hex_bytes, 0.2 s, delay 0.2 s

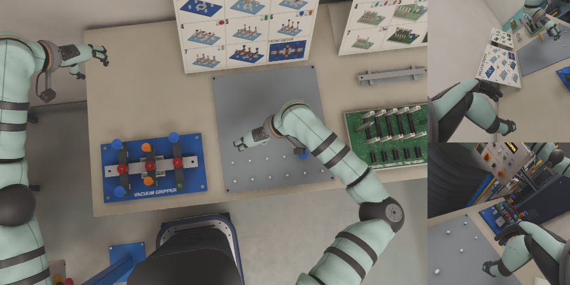R 105 933 155, 0 100 0, -97 0 -24, 44, tips 13 11 104, 20 68 105, 5 67 105. L -299 746 311, 0 100 0, -79 0 -62, 50, tips 13 -8 105, 20 -71 106, 5 -71 106. Base. Camera 1042, 0 99 17, 100 0 0

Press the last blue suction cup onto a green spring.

88B5C285B8027FC939730800800800800800800800800800800800800800800800612800800800800800800800800800800800800
